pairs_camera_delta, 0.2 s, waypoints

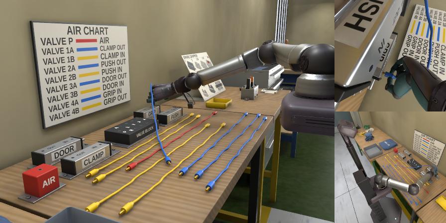R -76 -51 1455, -54 26 80, -79 17 -58, 1, tips 17 35 105, 18 57 108, 7 45 63, -10 43 56, -22 42 51. Base. Camera 366, -2 -97 -24

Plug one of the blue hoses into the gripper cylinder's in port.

position x=+4 y=+10 z=+3 rotation rx=-0.1 ry=+0.0 rz=-0.2 grip=-1 thumb thumb_x=+4 thumb_y=+25 thumb_z=-17 index index_x=+6 index_y=-25 index_z=-19 middle middle_x=+0 middle_y=+0 middle_z=-1 ring ring_x=+0 ring_y=+0 ring_z=+0 little little_x=+0 little_y=+0 little_z=+0 | base forward=+0 left=+0 turn_left=+0.0
